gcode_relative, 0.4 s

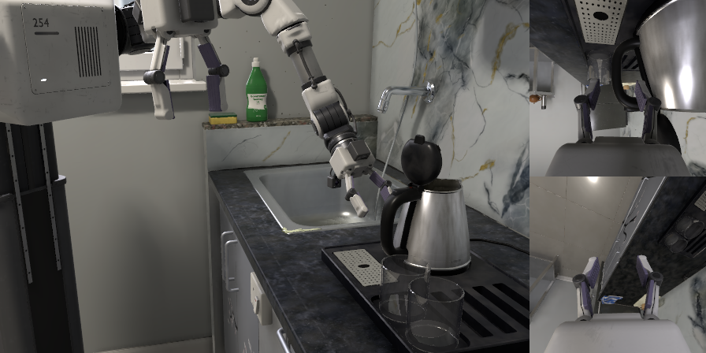R 670 -257 389, 11 -1 -99, 33 94 3, 61. L 754 184 147, 65 -39 -65, 57 82 7, 58. Camera 1055 -725 470, -50 82 -27, 85 52 -1

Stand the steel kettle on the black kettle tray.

T1 G91 G1 X-0.5 Y0.2 Z0.3 A0.0 B0.0 C0.0 S61.0
T2 G91 G1 X-34.8 Y20.8 Z69.1 A0.0 B-0.2 C0.0 S70.5
